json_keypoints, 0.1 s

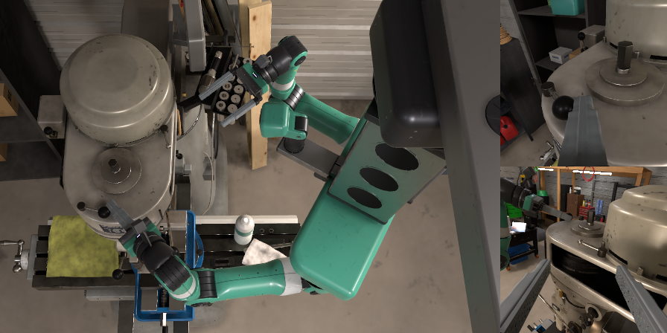R 415 11 1813, 39 90 -18, 92 -40 0, 80. L 498 342 1787, 89 -30 -34, -32 -95 0, 0. Base. Camera 87 556 3078, 13 -34 -93, -87 -49 5
{"right": {"points": [368.0, -97.6, 1834.5, 369.6, 30.6, 1813.2, 461.2, -9.4, 1813.5]}, "left": {"points": [390.6, 377.5, 1827.0, 494.6, 332.3, 1786.5, 501.0, 351.3, 1786.5]}, "base": [0.0, 0.0, 0.000]}

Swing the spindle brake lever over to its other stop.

{"right": {"points": [367.5, -101.2, 1835.5, 369.0, 27.1, 1814.2, 460.6, -13.0, 1814.5]}, "left": {"points": [390.4, 397.9, 1828.0, 495.0, 354.0, 1787.5, 501.1, 373.2, 1787.5]}, "base": [0.0, -0.1, -0.001]}
